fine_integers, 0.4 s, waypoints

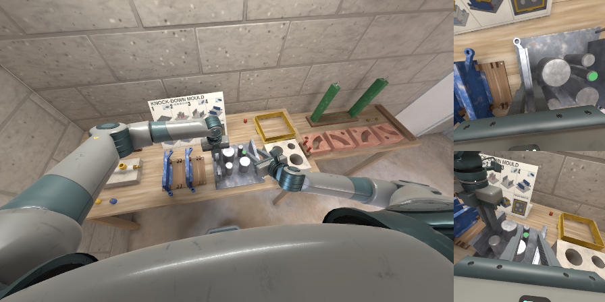R 491 -202 988, 80 21 -57, 26 -97 0, 43. L 544 -23 892, -1 -1 -100, 2 -100 1, 18. Base. Head -9 57. Camera 125 -12 1617, 53 -8 -84, -15 -99 0
49109,-20193,98809,-26563,-3463,-13936,4256,54429,-2288,89178,31286,251,-91,1839,0,0,0,-1522,9980

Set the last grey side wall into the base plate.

49044,-20186,98844,-26567,-3471,-13943,4256,54435,-2252,89065,31210,250,-128,3,-4,1,-1,-1501,9972
